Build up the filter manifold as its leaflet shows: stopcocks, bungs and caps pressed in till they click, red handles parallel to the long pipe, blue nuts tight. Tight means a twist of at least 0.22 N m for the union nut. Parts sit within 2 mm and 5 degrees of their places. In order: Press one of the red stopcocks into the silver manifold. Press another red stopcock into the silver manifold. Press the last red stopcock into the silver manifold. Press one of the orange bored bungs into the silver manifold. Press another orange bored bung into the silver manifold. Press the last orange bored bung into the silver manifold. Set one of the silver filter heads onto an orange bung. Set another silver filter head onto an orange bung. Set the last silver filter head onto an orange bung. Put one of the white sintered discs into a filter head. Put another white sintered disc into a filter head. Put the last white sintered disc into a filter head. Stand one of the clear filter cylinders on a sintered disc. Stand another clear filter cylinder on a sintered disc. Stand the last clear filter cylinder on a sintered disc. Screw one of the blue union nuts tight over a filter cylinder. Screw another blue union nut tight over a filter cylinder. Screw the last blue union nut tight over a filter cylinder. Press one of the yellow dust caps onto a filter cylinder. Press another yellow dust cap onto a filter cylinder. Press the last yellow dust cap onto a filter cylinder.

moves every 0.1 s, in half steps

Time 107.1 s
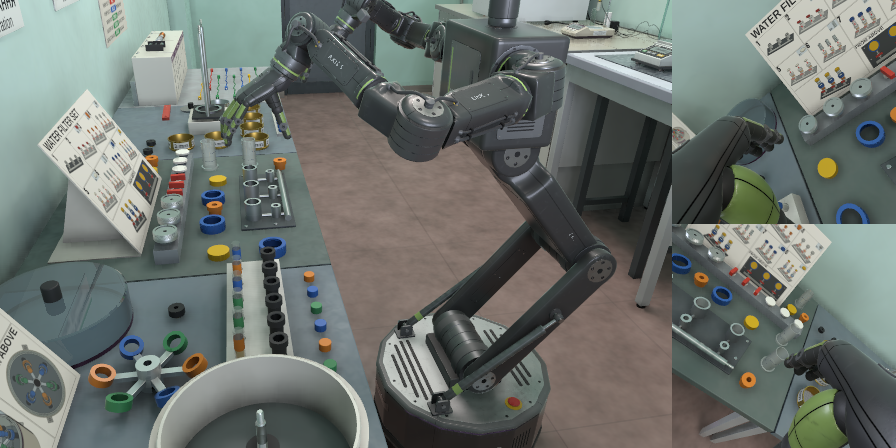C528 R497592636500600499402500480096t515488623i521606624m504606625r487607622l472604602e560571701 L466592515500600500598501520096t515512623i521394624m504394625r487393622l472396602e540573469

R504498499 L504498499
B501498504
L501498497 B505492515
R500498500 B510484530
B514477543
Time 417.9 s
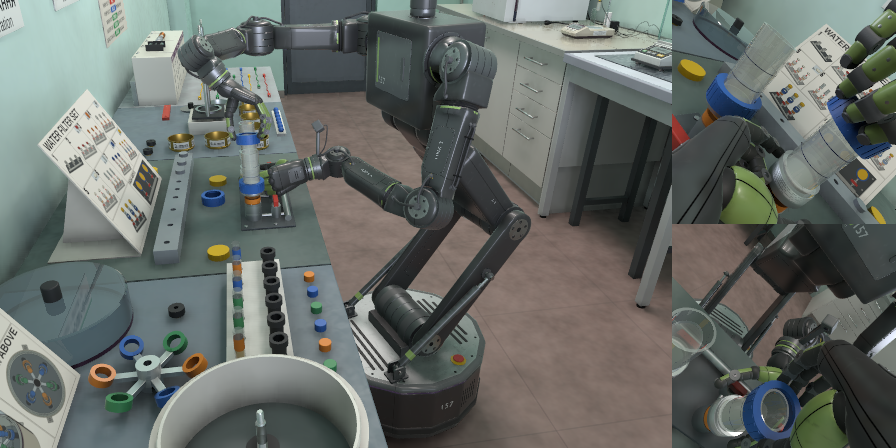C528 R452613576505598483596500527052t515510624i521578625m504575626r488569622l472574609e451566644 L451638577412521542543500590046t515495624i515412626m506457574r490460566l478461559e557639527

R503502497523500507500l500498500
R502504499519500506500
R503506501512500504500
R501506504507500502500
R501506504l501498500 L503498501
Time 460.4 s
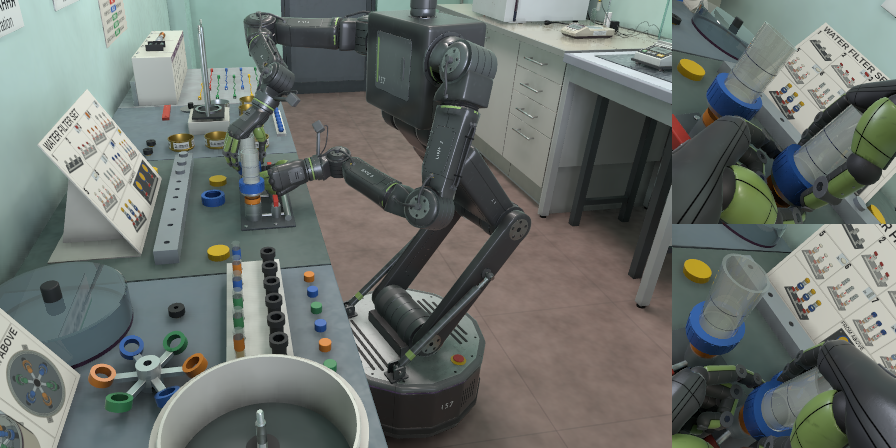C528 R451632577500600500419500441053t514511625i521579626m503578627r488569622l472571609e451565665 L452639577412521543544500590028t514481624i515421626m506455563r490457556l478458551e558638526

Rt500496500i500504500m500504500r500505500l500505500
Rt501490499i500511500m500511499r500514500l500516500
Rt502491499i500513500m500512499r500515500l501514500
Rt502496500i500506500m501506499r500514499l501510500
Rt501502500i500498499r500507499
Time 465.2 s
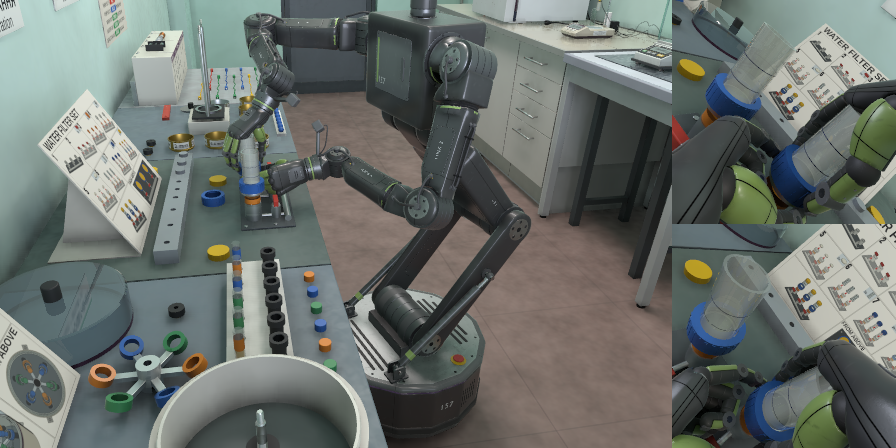C528 R451633577500600500419500441056t508510624i524581625m504581626r488574621l472575609e451566665 L451638577412521542543500590032t513484624i514418626m506455563r490457556l478458551e557638527

Rt506489500i498512500r500514500l500514500 Lt502508500m500501507r500501504l500501503
Rt505495501i497505500m500504500r500511500l501509500 Li501497500m500502507r500502507l501502506
Rt504502501i498498500 Lt500501500i500501500m500500506l501501504
Rt503505501i499496500l500501500 Lt501499500i500503500m500500505r500500504l500500503
Lr500500502l500500502
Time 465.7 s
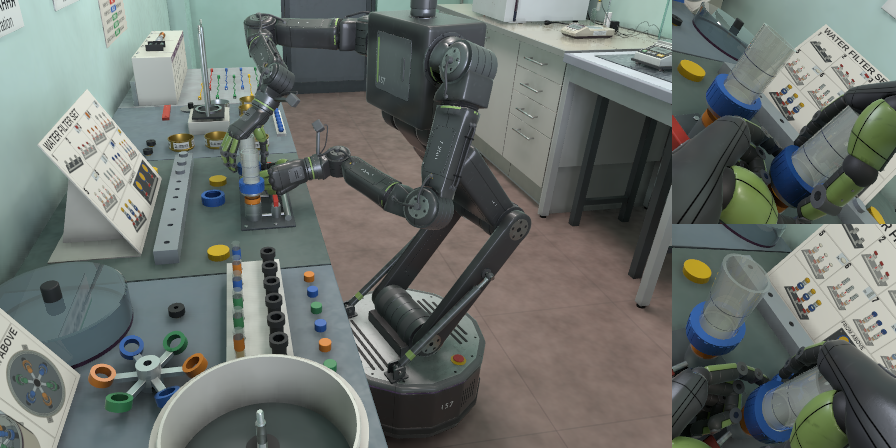C528 R451633577500600500419500441070t514504624i522588626m504589626r488588621l473589609e451566665 L452638577412521542543500590040t515491624i515415626m506457572r490459563l478460557e557638527

R503496501t501502500 Lt500499500r500500502
R503492501 Lr500500502
R502492499 Lr500500502l501500501
hold
Lr500501501
Li500501500l500501501
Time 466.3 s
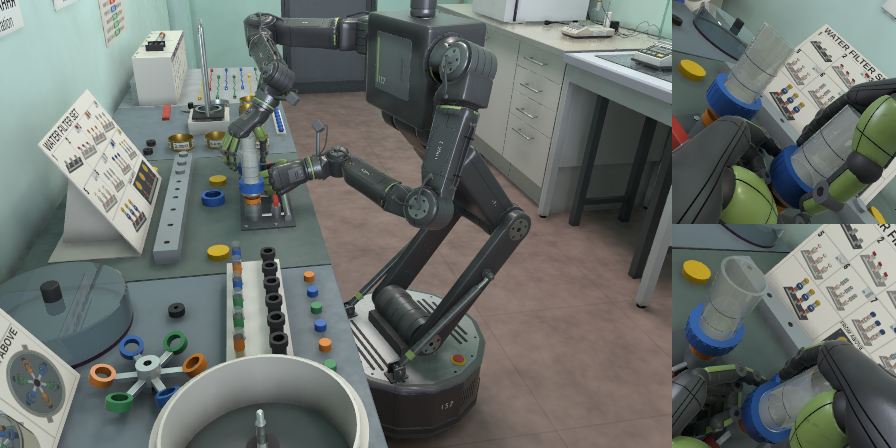C528 R451632577500600500419500441067t515506624i521588626m504588626r488588621l472590609e451566665 L452638577412521542543500590038t515490624i515416626m506457574r490460566l478461560e557639527

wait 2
Lt500496500i501500500
Li500499500
Lt500496500
Lt500496500
hold
Lt500501500i500501500
Lt501487498i501514499m500500499r500500498l501499499
Lt502474495i502527496m500500497r500500497l501500497
Lt503466491i504534492
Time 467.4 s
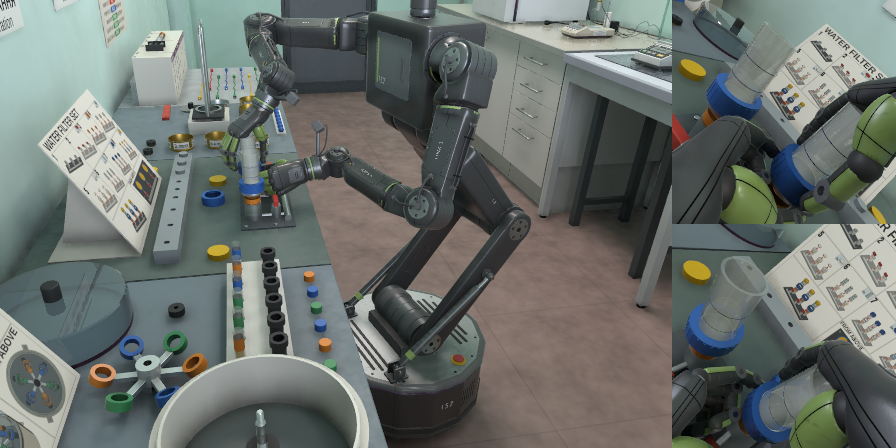C528 R451632577500600500419500441067t515506624i521588626m504588626r488588621l472590609e451566665 L451639577412521542543500590027t514481624i515421625m506457572r490460564l479461558e557639527

Lt503470492m500500497r500500497l501500497
Lt504466489i504534490m500500497r500500497
Lm500500497l501499498
Lm500500497r500500497l500500498
Li505534491m500500497l500500498
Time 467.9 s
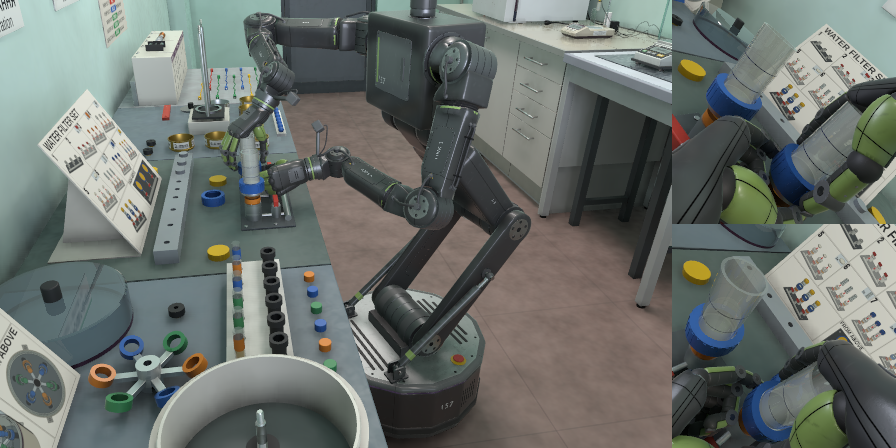C528 R451632577500600500419500441067t515506624i521588626m504588626r488588621l472590609e451566665 L451638577412521542543500590026t514480624i514421625m506457568r490460561l479460555e557639527

hold
Lm500500497r500499497l500499498
L504496499
hold
Lm500499499r500499499l500499499
hold
Rt500501500m500499500r500499500l500499500
R504498499t500505500i500496500m500495500r500495500l500495500 Lm500499499r500498499l500499499
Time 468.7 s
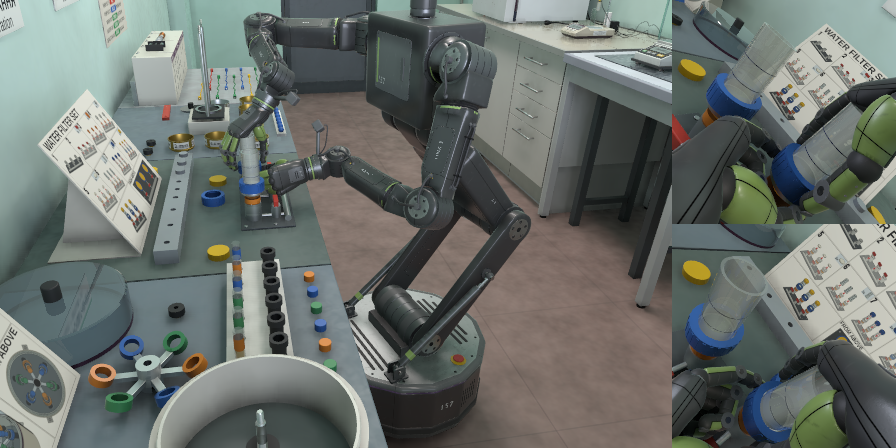C528 R451632577500600500419500441067t515506624i521588626m504588626r488588621l472590609e451566665 L452638577412521542543500590026t514480624i516421625m506456563r490459557l478459551e557639527

R508496499
R508496499t500505500i500496500m500495500r500495500l500495500
R506496498t500504500i500496500m499494500r500495500l500495500
Rt500504500i500496500m499494499r500495500l500495500
Rt500499500i500495500m500494499r500495500l500495500
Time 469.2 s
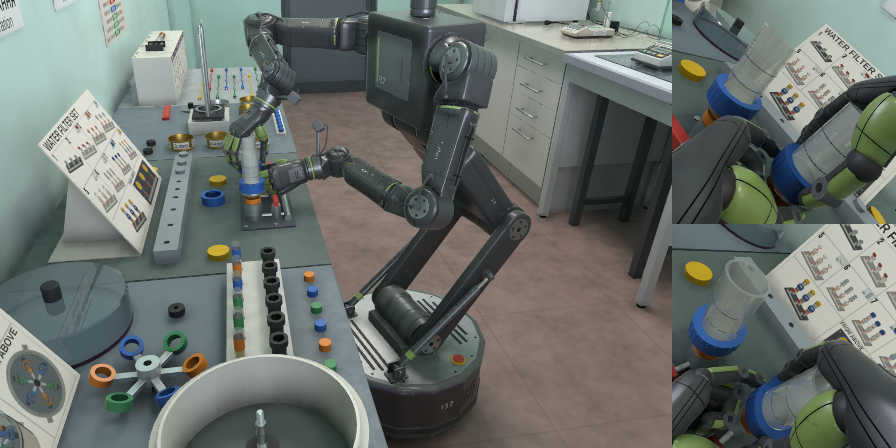C528 R452631577500600500419500441055t515511624i521582626m504581626r488580621l472581609e451566664 L452638577412521542543500590027t514480624i516421625m506455563r490457556l478458550e557639527

Rt501510499i499495499m500497499r500496500
Rt502531494i499486498m501492498
R502498499500518500500t505549484i499477495m500488497e498496482
R502498499500548500500t505551481i499474494m501485496
R501498497500564500500t507551480i499471493m500481495r500497500l500497500 Lt505467489
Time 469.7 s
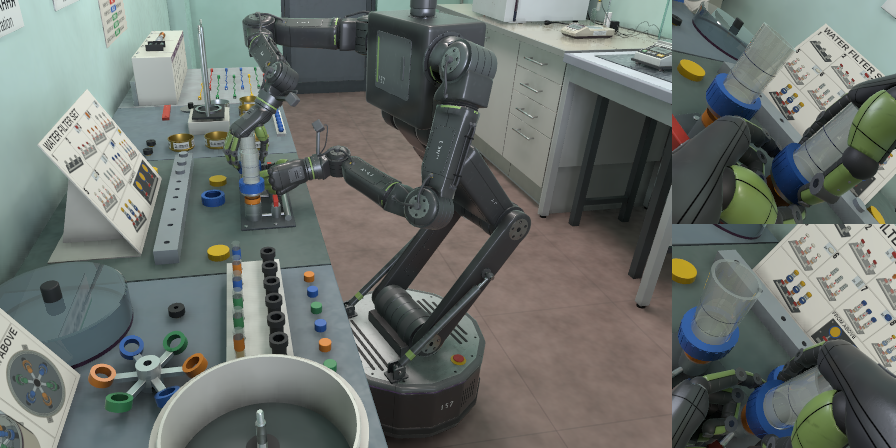C528 R452632577500600500410500455051t510515624i522581625m504581626r488576622l472578609e450566660 L452638577412521542543500590026t514479624i516420626m506455563r490457556l478458550e557638527

R499498498500568500500t511550481i498470493e498508433 L503498497
R498496501501552502500t516549481m500479495
R500496500501524502500t519549481r500493499
hold
R500498500500504500500t521550480r500494499
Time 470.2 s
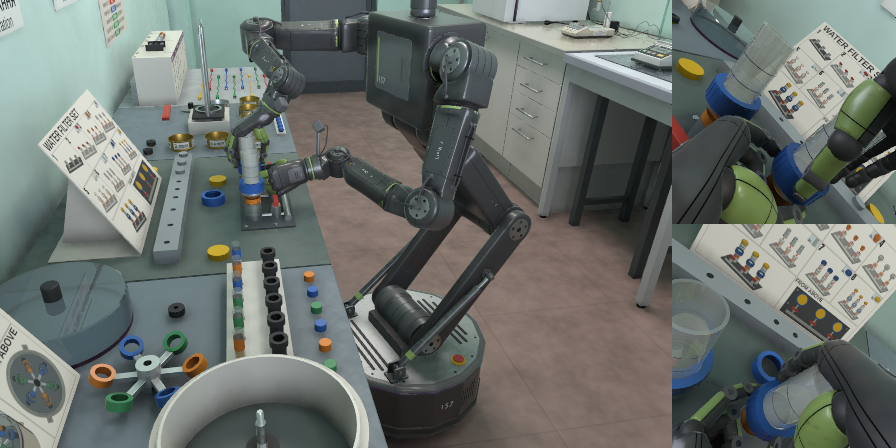C528 R451631577500600500401500488049t504516623i524580625m504580626r487571621l472575609e450567651 L452638577412521544544499590026t515479624i516420626m506455563r490457556l478458550e558638526

Rt521549481m500482495r500501500 Lt505470491i503534491
Rt511525496i498486498m500491498r500501500 Lt502485497i500517497
Rt499500500i500501500m500501500 Lt500501500i499500500
Rt499498500i500502500m501503500r500502500l500503500 Lt500502500i500498500
Rt498496499i500504500m501505500r500505500l500505500 Lt500504500i501495500
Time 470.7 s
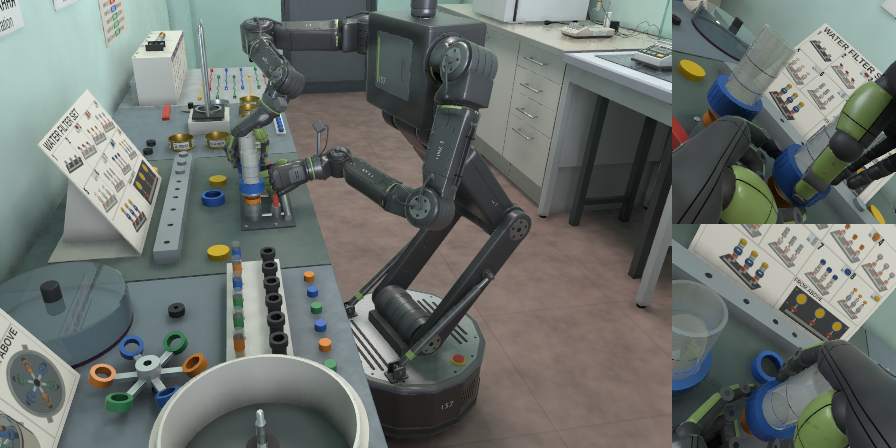C528 R451631577500600500401500489054t505513624i524582625m504582626r487572621l472576609e450567651 L452638577412521543544500590030t515482624i515419626m506455563r490457556l478458550e558638526

Rt503487499i499511500m500511500r500515500l500513500 Lt500515500i501488500m500501503r500501502l500501502
Rt508486500i498513500m500511500r500516500l500514499 Lt501517500i500486500m500501506r500501504l500501503
Rt509492501i498507500m500504500 Lt501514500i499492500r500503505l501502506
Rt507500501i498498500 Lt500503500i499502499m500500506r500501506l501501503
Rm500497500r500502500 Lt500498500i499507499m500500506l501502504
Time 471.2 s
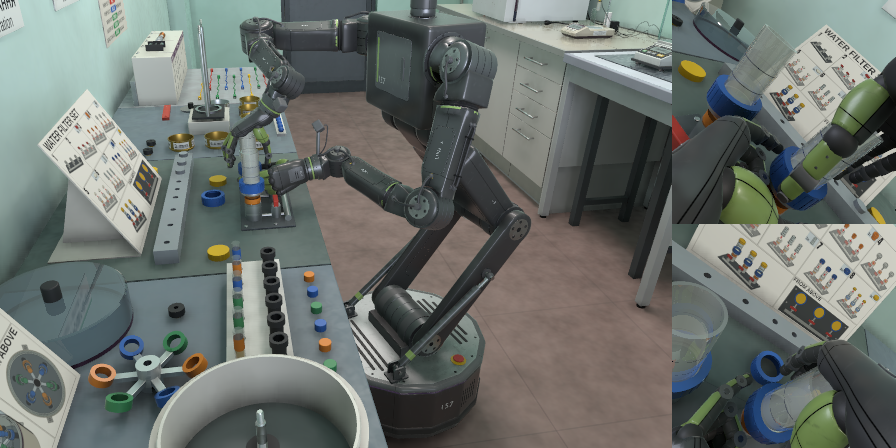C528 R451631577500600500400500490076t513501624i522593626m504591626r487589621l472591608e450567650 L452638577412521542543500590052t515498624i515407626m506456569r490460561l478460556e557638527

Rt502503501 Lt500496500r500499503l501501503
Li500502500m500500503r500500502
Rt501501500 Lr500500502l500500502
R503484501500488500500
R503462501500472500500 Lr500501501
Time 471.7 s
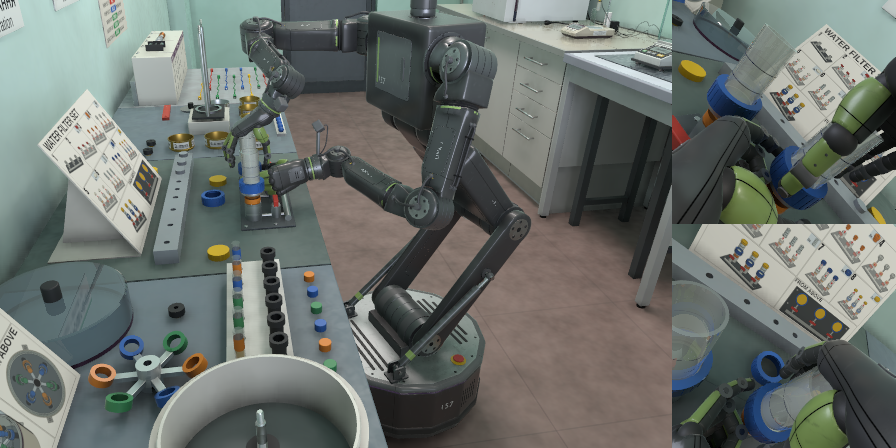C528 R451631577500600500401500489071t515504625i521590626m504590626r487590621l472592608e450567651 L452638577412521542543500590046t515495624i515412625m506456574r490459565l479461559e558638527

R502438499500454500500 L515494495
R502420499500440500500 L535490486
R500414500500432500500 L557486474
R500420500500430500500e515460569 L571482467e555490456
R489446499500428500500 L569482466e552486455
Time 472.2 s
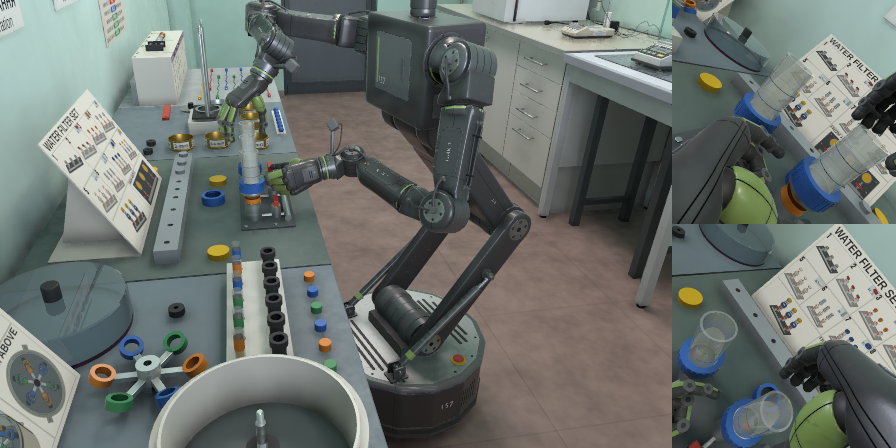C528 R451611577500600500423500436071t515504624i521590626m504590626r487590621l472592608e452556668 L463636572412521542543500590046t515495624i515412625m506456574r491460566l479461559e567637520

R476486498502426499500 L554484473e543488466
R463516496502428499500 L533492497499500503500e525498492
R459528497500430500500 L515498525499498504500e505510520
R460530499499434498500 L502498550500498506500e487520542
R461530498500434500500 L494492568498500505500
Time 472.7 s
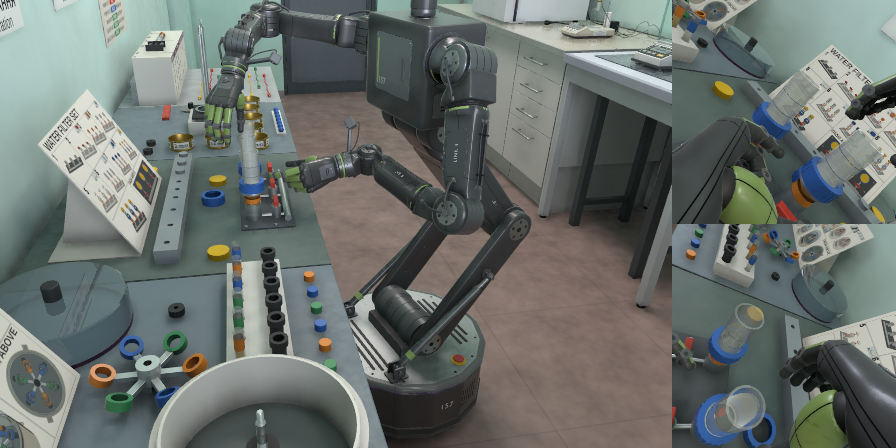C528 R443613576500600501474501403071t515504624i521590626m504590626r487590621l472592608e453560675 L471634572411520541542501591046t515495624i515412625m506456574r491460566l479461559e571638521

R463528496498434501500 L490488575
R463528496500430500500 L491490579498500501500
R463532496501428502500 L488496570499498498500e467514564
R462538494499428503500 L484502552503498497500
R466552495498434501500 L483504531505500496500
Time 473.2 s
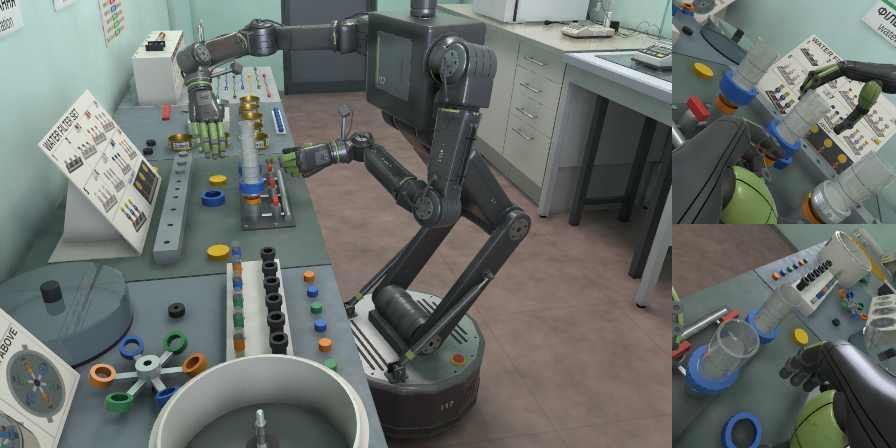C528 R430623575500600500545500411071t515504624i521590626m504590626r487590621l472592608e451572661 L466633593411520540541502591046t515495624i515412625m506456574r491460566l479461559e563643539

R477574495500452500500 L493502511
R487584498501472502500
R496572499501488502500
R500548500e506518487
R501520502
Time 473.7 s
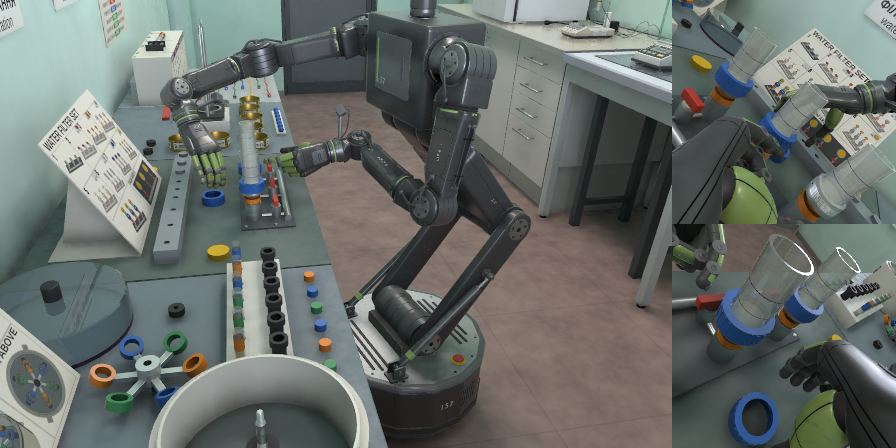C528 R426642574501600500565499424071t515504624i521590626m504590626r487590621l472592608e452582649 L465633595411520541542500591046t515495624i515412625m506456574r491460566l479461559e562643540

hold
L502498499
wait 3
R503498497
hold
hold
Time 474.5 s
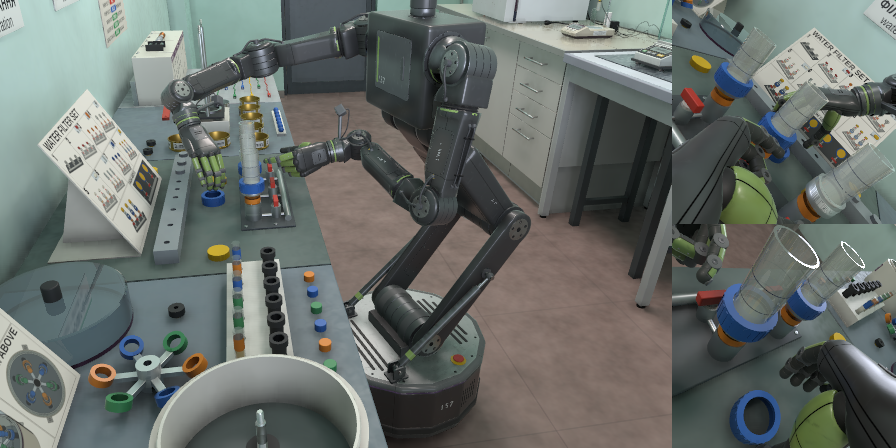C528 R426642574500600500565500424071t515504624i521590626m504590626r487590621l472592608e452582648 L465633595411520541542500591046t515495624i515412625m506456574r491460566l479461559e562643540

R502496499
hold
R502498499
R503516501
R501538502
R501548502
R500544500
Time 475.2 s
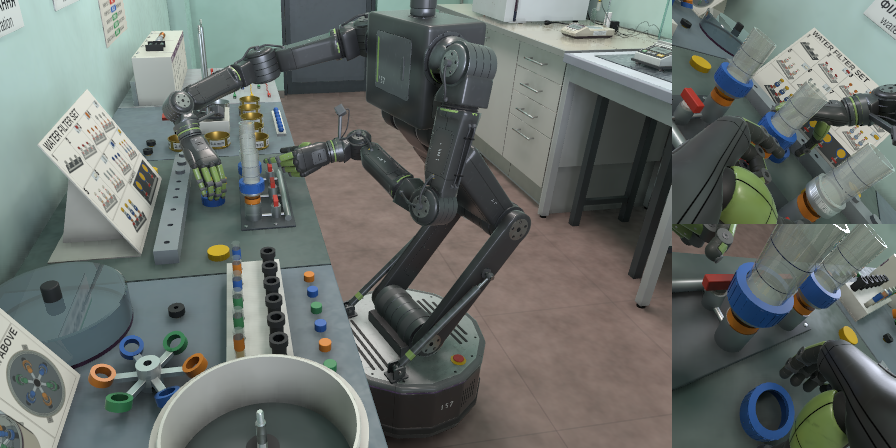C528 R426651574501600500565499424071t515504624i521590626m504590626r487590621l472592608e453586647 L465633595411520541542500591046t515495624i515412625m506456574r491460566l479461559e562643540

R502526499501500502500
hold
R503498501
hold
Rt500504500i500498499m500497499r500496500l500497501
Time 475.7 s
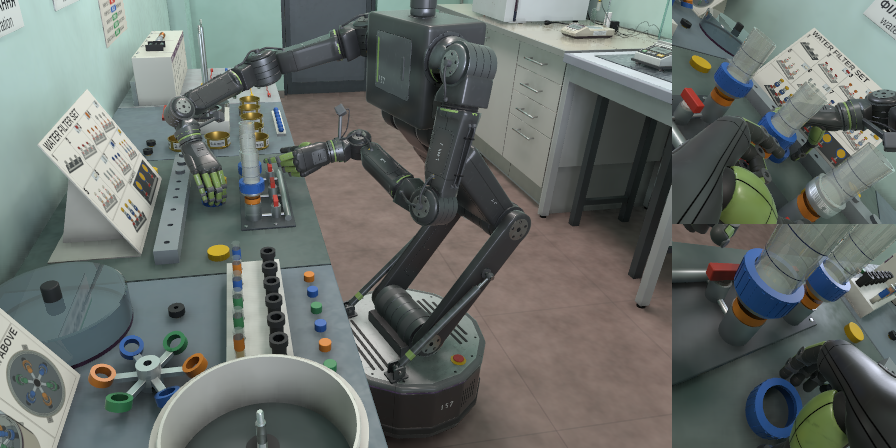C528 R426653574500600500565500424071t515504624i521589626m504590626r487590621l472592608e453588646 L465633595411520541542500591046t515495624i515412625m506456574r491460566l479461559e562643540

Rt500506500i500496499m500495499r500495500l500493501
Ri500495500m500495500r500495500l500493501
Rt500505500i500494500m500495500r500495500l500495500
Rt500505500i500493500m500495500r500495500l500496500
Rm500495500r500495500l500496500
